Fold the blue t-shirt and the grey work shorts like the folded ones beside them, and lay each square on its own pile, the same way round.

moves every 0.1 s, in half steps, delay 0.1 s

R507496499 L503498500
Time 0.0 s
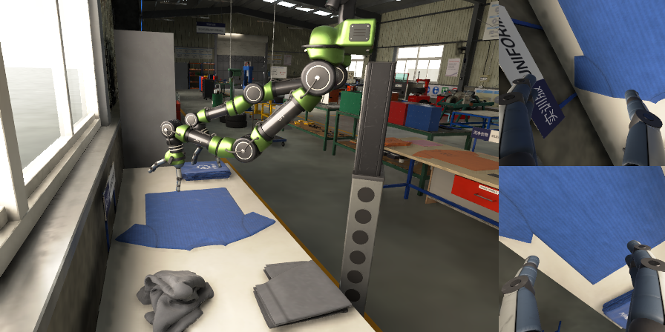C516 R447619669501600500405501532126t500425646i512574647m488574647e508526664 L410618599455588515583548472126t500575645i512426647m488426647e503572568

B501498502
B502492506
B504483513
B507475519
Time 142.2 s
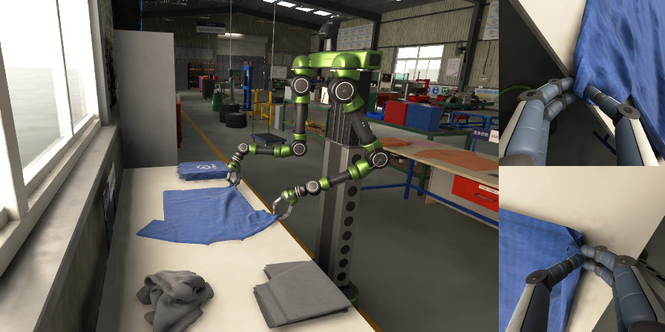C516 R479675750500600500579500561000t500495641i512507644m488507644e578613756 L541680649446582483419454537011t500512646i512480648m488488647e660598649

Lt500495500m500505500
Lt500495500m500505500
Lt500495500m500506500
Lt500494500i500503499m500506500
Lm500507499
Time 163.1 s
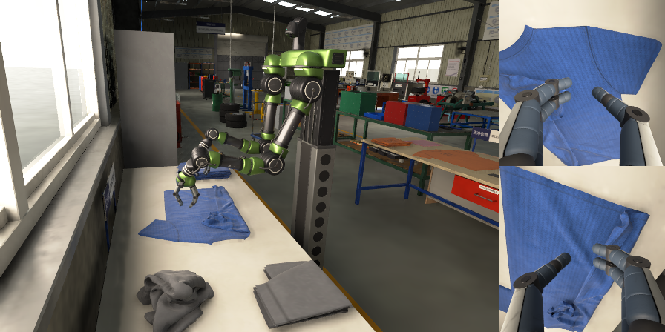C516 R426648717500600500579500561032t500475646i512524646m488524646e519613747 L427649601500600500402500518030t500524645i512477647m488477647e521605628

B549498500
B544498499
B537499499
B527499500
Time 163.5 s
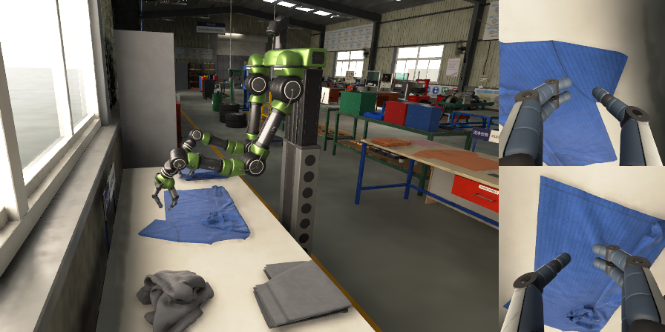C516 R406649711500600500580500561032t500475646i512524646m488524646e501613742 L406649596500600500402500518030t500524645i512477647m488477647e502605623

B516500500
hold
hold
hold
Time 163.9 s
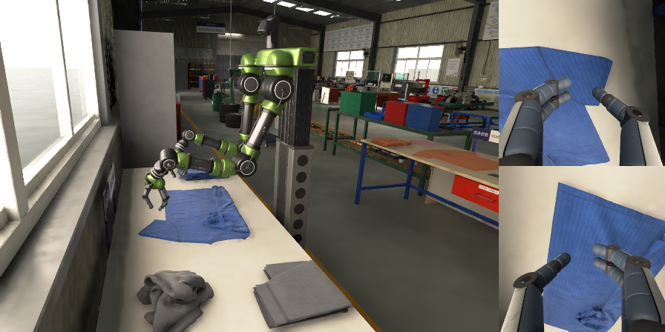C516 R400649710500600500580500561032t500475646i512524646m488524646e497613740 L400649594500600500402500518030t500524645i512477647m488477647e498605622

hold
hold
R494502499
hold
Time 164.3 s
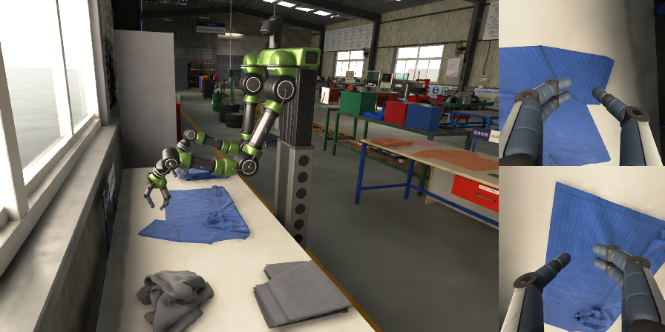C516 R401649710500600500580500561032t500475646i512524646m488524646e497613740 L401649595500600500402500518030t500524645i512477647m488477647e498605622

hold
hold
hold
hold
